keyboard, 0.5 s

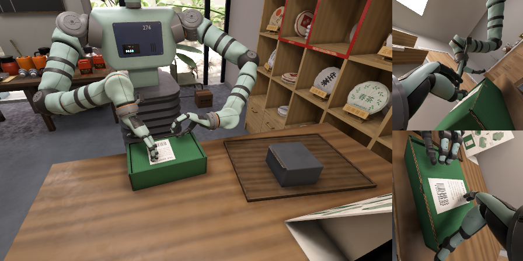R -179 401 501, -17 99 -1, 73 12 -67, 81, tips 13 -31 89, 18 110 90, 3 111 90. L -69 375 558, -76 53 -37, 47 85 24, 18, tips 13 -24 104, 18 -54 105, 3 -55 105. Base. Camera 1336, 0 55 83, 100 0 0

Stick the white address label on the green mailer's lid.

R> middle 0 -2 1 L> d35 r1 s12 i8 q2 l16 x1
